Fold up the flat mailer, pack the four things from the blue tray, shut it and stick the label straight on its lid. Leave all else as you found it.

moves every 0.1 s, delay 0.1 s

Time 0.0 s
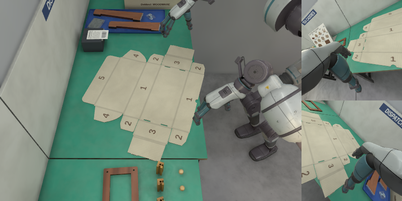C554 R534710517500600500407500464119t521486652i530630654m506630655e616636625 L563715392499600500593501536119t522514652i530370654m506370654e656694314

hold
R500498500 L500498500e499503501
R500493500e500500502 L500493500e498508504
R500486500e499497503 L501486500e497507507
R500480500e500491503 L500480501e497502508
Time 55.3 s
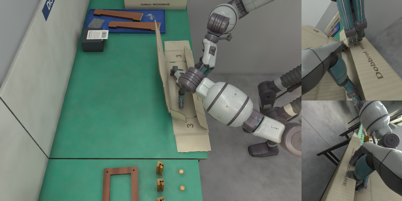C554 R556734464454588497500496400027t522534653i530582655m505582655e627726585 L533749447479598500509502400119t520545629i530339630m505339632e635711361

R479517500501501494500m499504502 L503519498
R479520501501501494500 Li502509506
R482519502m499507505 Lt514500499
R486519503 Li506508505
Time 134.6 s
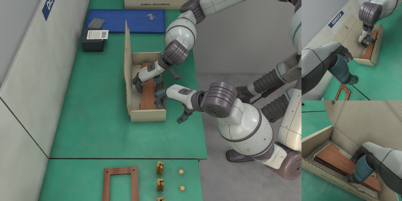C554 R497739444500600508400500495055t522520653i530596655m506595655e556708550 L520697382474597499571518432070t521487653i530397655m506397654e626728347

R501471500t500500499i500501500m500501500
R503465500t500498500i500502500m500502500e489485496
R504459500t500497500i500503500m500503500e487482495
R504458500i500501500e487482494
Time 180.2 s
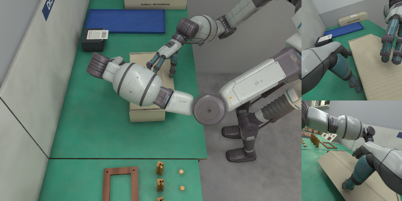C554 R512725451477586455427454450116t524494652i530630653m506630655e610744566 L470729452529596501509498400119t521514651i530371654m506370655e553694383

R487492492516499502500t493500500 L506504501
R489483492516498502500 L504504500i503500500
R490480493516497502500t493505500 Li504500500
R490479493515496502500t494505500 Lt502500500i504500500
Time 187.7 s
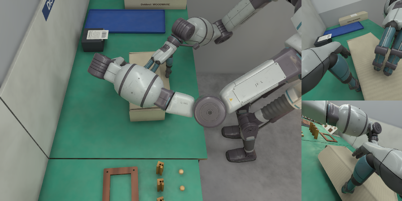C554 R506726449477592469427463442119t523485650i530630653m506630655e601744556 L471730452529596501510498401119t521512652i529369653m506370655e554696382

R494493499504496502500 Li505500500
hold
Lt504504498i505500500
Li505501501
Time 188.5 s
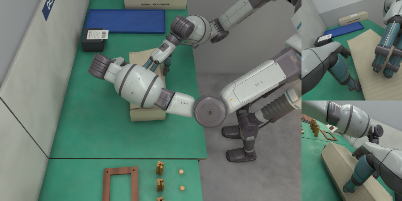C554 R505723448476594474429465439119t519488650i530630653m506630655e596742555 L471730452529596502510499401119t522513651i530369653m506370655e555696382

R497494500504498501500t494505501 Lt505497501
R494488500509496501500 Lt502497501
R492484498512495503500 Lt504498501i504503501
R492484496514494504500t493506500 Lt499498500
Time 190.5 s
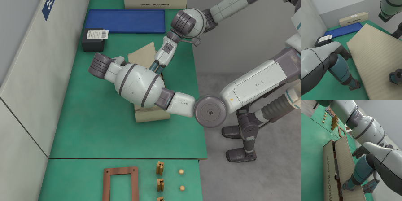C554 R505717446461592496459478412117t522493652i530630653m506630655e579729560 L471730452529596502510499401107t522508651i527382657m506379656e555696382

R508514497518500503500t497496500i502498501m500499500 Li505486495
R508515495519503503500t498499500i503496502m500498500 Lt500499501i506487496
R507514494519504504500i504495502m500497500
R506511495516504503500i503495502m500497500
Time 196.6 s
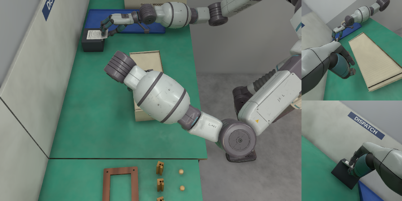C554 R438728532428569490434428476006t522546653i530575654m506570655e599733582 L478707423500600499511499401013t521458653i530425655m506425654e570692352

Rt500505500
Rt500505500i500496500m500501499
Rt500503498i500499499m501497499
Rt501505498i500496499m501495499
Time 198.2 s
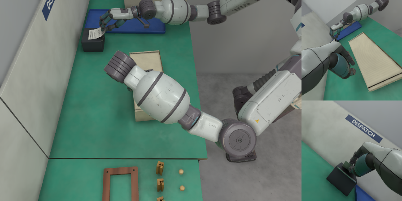C554 R437719532428569490434429476000t521552652i530570654m506567654e597731583 L478707423500600499511499401013t521458653i530425655m506425654e570692352

R496468499
R496468499
R496466499
R498474499
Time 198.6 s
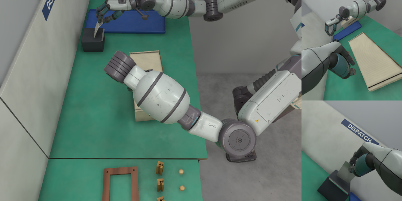C554 R436705532428569490434429476000t521552652i530570654m506567654e592726584 L478707423500600499511499401013t521458653i530425655m506425654e570692352

R499488500
hold
hold
hold
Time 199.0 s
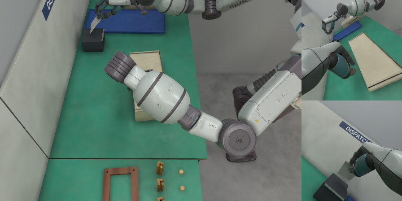C554 R435700531429569490434429476000t521552652i530570654m506567654e589724585 L478707423500600499511499401013t521458653i530425655m506425654e570692352

R515499480
R530499460500499500500
R536500452501498500500
R536499453
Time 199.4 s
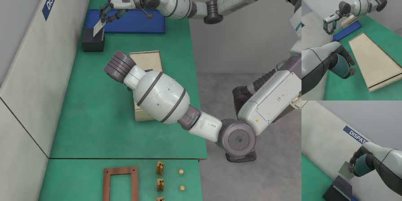C554 R442700523429569489435429475000t521552652i530570654m506567654e592729581 L478707423500600499511499401013t521458653i530425655m506425654e570692353

R535500454500499500500
R535500454499498500500e513518476
R535500454
R535499454500498500500
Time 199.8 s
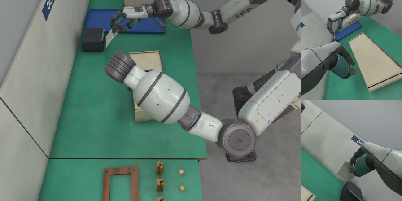C554 R460699501429569487436428473000t521552652i530570654m506567654e598738570 L478707423500600499511499401013t521458653i530425655m506425654e570692352

R535499454
R535499454500498499500
R535500454
R535500453500498500500e511511472
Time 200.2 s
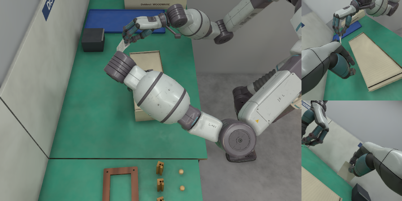C554 R476699481429569485436429472000t521552652i530570654m506567654e604745557 L478707423500600499511499401013t521458653i530425655m506425654e570692353

R534499453500498500500e503504488
R534499454e495498500
R535500455500498500500e493497498
R533500457e493498495
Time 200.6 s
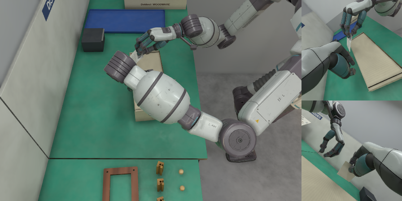C554 R492699460429569484437428471000t521552652i530570654m506567654e607748549 L478707423500600499511499401013t521458653i530425655m506425654e570692352

R520500473e494498496
R506500491500499499500e497498499
Rt502504499m500496498
hold
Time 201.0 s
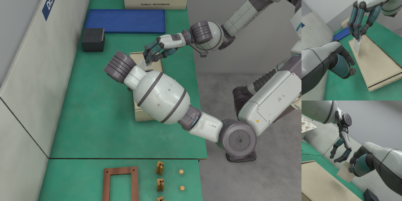C554 R499699451430569484437428470000t522552652i530570654m506567654e605747547 L478707423500600499511499401013t521458653i530425655m506425654e570692352

hold
hold
R504505500497501506500
R508511501495502511500
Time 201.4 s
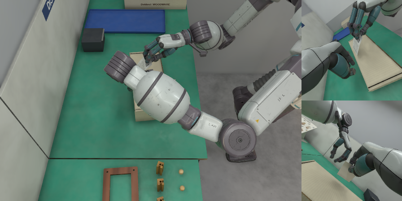C554 R499699451429568483438428470000t522551652i530570654m506566654e605747548 L478707423500600499511499401013t521458653i530425655m506425654e571692353

R511514500494503513500e541514502
R510513500494503513500e534510505
R507516499496502510500e530508501
R505517499498501506500e527507496
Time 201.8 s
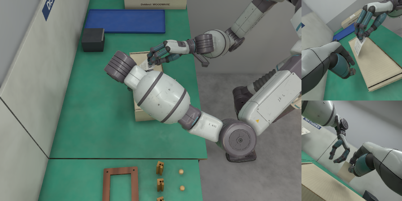C554 R503704451418553481451416479000t522551652i530570654m506566654e620752549 L479707423500600499511499401013t521458653i530425655m506425654e570692352

R503517500e521505495
R502516500
R502515500
R504515500
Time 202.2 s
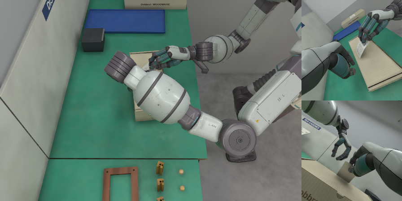C554 R504711451416550480454414480000t522551652i530570654m506566654e629755548 L478707423500600499511499401013t521458653i530425655m506425654e570692352

R505514500
R505512501
R504511501
R504510501
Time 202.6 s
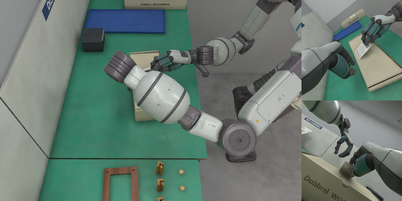C554 R506716451416550480453414480000t522551652i530570654m506566654e636756547 L478707423500600499511499401013t521458653i530425655m506425654e570692352

R505510501e510501501
R505508500e508501501
R503505500e505501500
Re502500500
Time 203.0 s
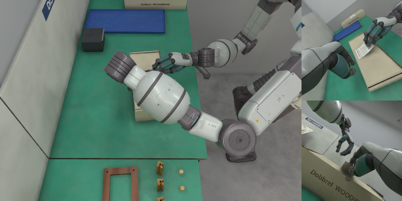C554 R508720452416550480454414480000t522551652i530570654m506566654e640756547 L478707423500600499511499401013t521458653i530425655m506425654e570692352

hold
hold
L506506515
L512511529
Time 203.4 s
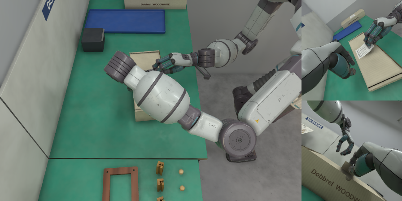C554 R508721452416550481453414480000t522551652i530570654m506566654e640756547 L479707424500600499512499401013t521458653i530425655m506425654e570692352

L514513536
L513511535
L514513534
L513513533
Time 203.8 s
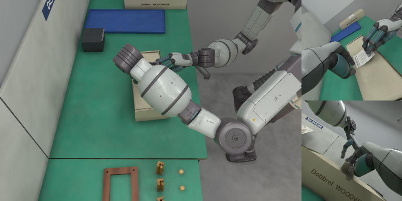C554 R508721452416550481453414481000t522551652i530570654m506566654e640756547 L484712439500600499511499401013t521458653i530425655m506425654e570697357

L511511527
L509511520
L505511511
L502509503
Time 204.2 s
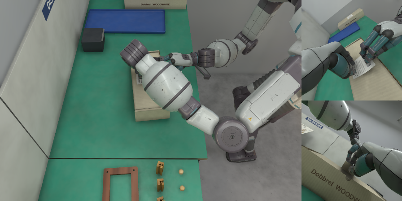C554 R508721452416550481453414481000t522551652i530570654m506566654e640756547 L489718450501600499511499401013t521458653i530425655m506425654e571701361

L501508499
Rt501504499m500495498 L501509499
L501509500
L501509500
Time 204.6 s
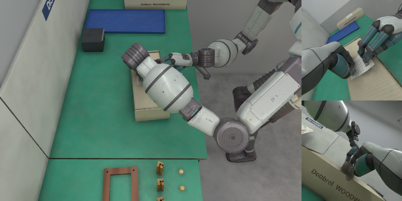C554 R508721452416550481453414480000t522551652i530570654m506566654e640756547 L489721450500600499511499401013t521458653i530425655m506425654e572703361

L500508500
L501511500
hold
Rt500506498 L500511499i500499500
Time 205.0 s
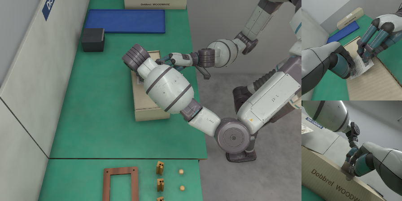C554 R508721452416550481454414480000t522551653i530570654m506565654e640756547 L489722450500600500512500401012t521459653i530426655m506426654e573704361

Lm500500501
hold
Rt500499500i500503500m500503500 Li501499500
Rt500499500i499503500m501503500 Lm499500501
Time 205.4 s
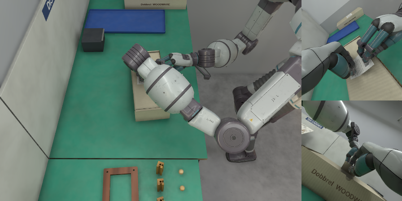C554 R508721452416550480453414480000t522551653i530570654m506566654e640756547 L489722450500600499511499401012t521459653i530426654m506426654e572704361

Rt500500501
Rt500501500i499503500m500503500
Rm500503500 Lt501499500i500499500
Ri500503500 Lt501499501
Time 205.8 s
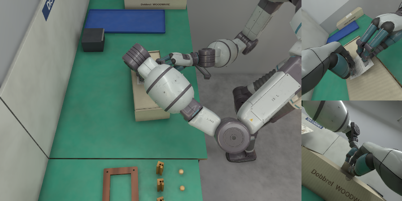C554 R508720452416550481454414480001t522550653i529573654m507569654e640756547 L489722450500600499511499401012t521459653i530426654m505426654e572704361

Ri501503500m500503500 Lm500499502
Rm500503500
Ri500503500
Rm500503500 Lt502500500i499501500m501498501
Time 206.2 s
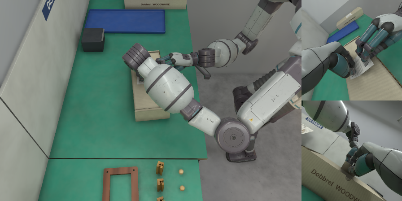C554 R508720452416550481454414481004t522550653i530577654m507573654e640756547 L489722450500600499511499401012t521458654i530425654m505426655e572704361

Ri500503500m500503500
Ri500503500
Rm500503500
Ri500503500m500503500
Lt501501500
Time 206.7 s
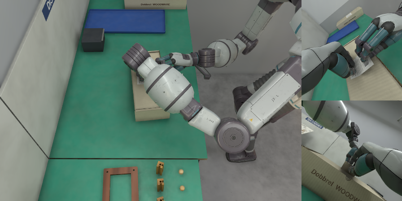C554 R508720452416550481454414481007t522551653i529581654m507576654e640756547 L489722450499600499511499401012t522458654i529426654m506426654e572704361

R498501500i500503500m499503500
Rm499504500 Lm499498502
R498502500i500503500 Lm499497502
Rm500504501 Li501499501
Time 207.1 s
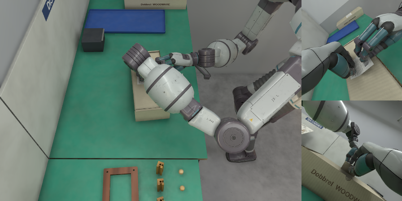C554 R508720452416550480454414481011t522551653i529584654m506580654e640756547 L489722450499600499511499401012t522458653i529426654m506426654e572704361

Ri500503500m500504501
hold
R499501500499500500500i500503500
Re498500503 L500512499
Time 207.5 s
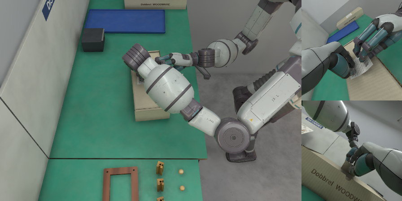C554 R508721452416550481454414480014t522551653i529587654m506585655e640757547 L489722450499600499511499401012t521458653i530427655m506426654e572704361

R500501500498501499500i500503500e495499506 L500513499i500498500m500496502
R500501500498502499500e495498505
R500500500498501500500e498499502
R500500500498501500500e502501499 Lt501501500
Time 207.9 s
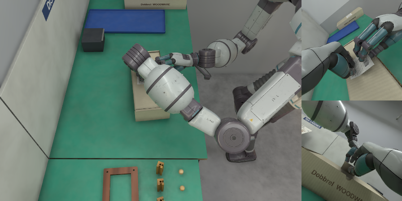C554 R508721452416550480453413483017t522550653i529590654m506586655e639756548 L489722450499600499511499401012t521458653i530426654m506426654e572704361

R500500500498501499500e501501498
R500500499498501499500e498499501 Lm500496502
R500500499498501500500e496499504 Li500498501
R500500500498501500500e495499505
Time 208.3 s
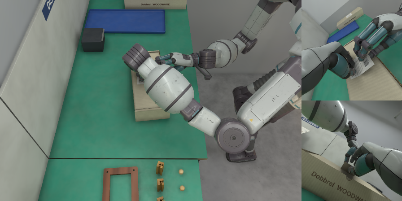C554 R509721452416550480452413487018t522550653i529590654m506586655e639756548 L489722450499600499511499401012t521458653i530426654m506426654e572704361

R499500500498501499500e496499503 Lm500495503
R499500500498501499500e500500499
Re503501496
R500501500499501499500
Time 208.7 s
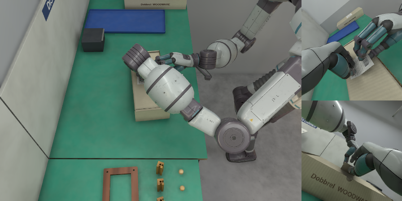C554 R509720452416550480451413490018t522550653i529590654m506586655e638756549 L489722450499600500511500401012t522459653i530426654m506426654e573704361

R499500500498502500500
R499501500498502500500i500499500m500501500
R499502500498501499500m500502500 Li499497501
Ri500498501 Lt500501501m499494503
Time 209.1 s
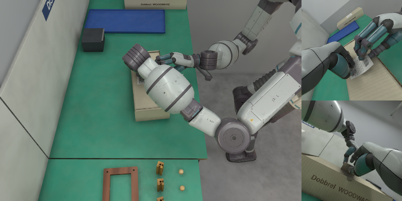C554 R509720452415549480451413493017t522551653i529590654m506586655e640757546 L489722450499600500511500401012t521459653i530426654m506426654e573704361

R498501500500500500500m500502500
hold
Li500497501m500494503
R498502500
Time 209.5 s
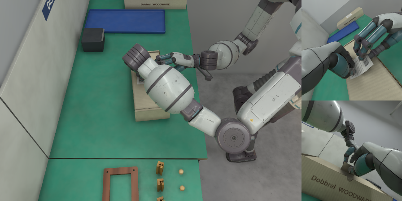C554 R509720452415550480451413494017t522551653i529588655m506588655e640757546 L489722450499600499511499401012t521458653i529426655m505426654e573704361

Re498499503
R498503500 Li501497501
hold
R498502500 Lm500494503
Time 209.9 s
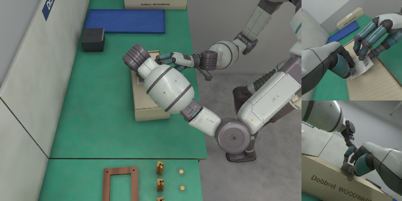C554 R509721452415549480451413494017t522551653i529588655m506588655e640756546 L489722450499600499511499401012t521458653i530426655m506426654e573704361

L500513500
hold
hold
R501501500499501499500e499500502
R503501501497502499500e500500503 Lt501502500
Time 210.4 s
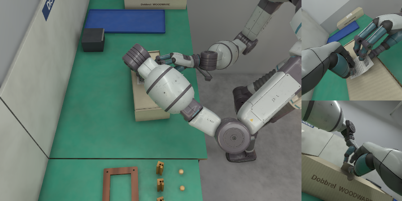C554 R509721452415550480451413494017t522551653i529588655m506588655e640756546 L489722450499600499512499401012t521458653i530426655m506426654e573704361

R505500501497502499500
R508499501498501499500 Li500496500
R516498501499501500500
R522496504 Lt500502501
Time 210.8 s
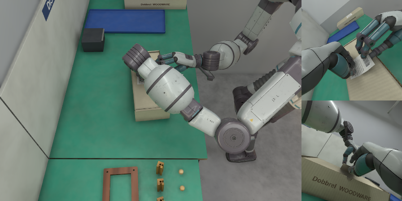C554 R511720452416550480449414499017t522551653i529588655m506588655e642757547 L489722450499600500512500401012t521459653i530426655m506426654e573704361

R518492514501499500500e512497519
R511488525502498500500e502494533 L500511500t500499500i499500500m500498501
R504486534503498501500e497490541 L500503500t501495499i500504499m500501500
R501484538504498501500e494487547 L501494500t501494498i500505499m500502499
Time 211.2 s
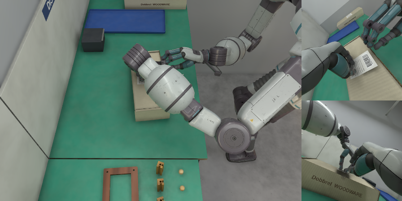C554 R520716458416550480450414497017t522551653i529588655m506588655e647756554 L489722450499600499512499401013t521458653i530424654m506426654e573704361

R501482539504498501500e493483550 L510492501
R503482539504498501500 L521494502t499504501i500499501m500499500
R504483539505497501500 L523499502
R503484537504498501500 L518501502
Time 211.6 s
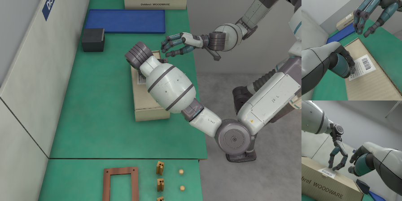C554 R520710473415550480451413491017t522551653i529588655m506588655e644749575 L492720451500600499511499401005t522453651i530428653m506427653e574704359

R501491523502499500500 L510506501
L503509500
L499509499
L500508499
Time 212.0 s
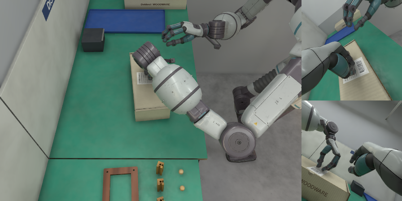C554 R521705486416550480452413486017t522551653i529588655m506588655e644742588 L499722452500600499511499401012t521458653i530426655m506426654e577706357

R500500500 L501506500
L500505500
L500499500m500500501
L502492500t501500500
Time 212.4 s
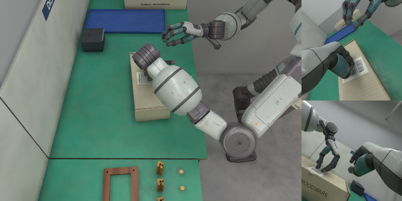C554 R521704486416550480452413486017t522551653i529588655m506588655e644742588 L499723451500600499512499401012t521458653i530426654m506426654e577706357

L510491501e502496493
L520495502
L522499502
L517501501
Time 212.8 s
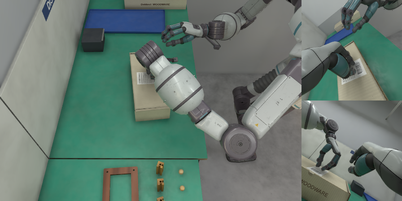C554 R521705486416550480452413486017t522551653i529588655m506588655e643742588 L503720452500600499511499401012t521458653i530426655m506426655e578705355

L509505501
L503508501
L500509500
L500508500
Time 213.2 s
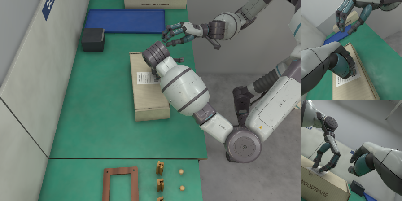C554 R521705486416550480452413486017t522551653i529588655m506588655e644742588 L508722452500600499511499401012t521458653i530426655m506426655e581706353

L500505500
Lm500499500
hold
hold
hold
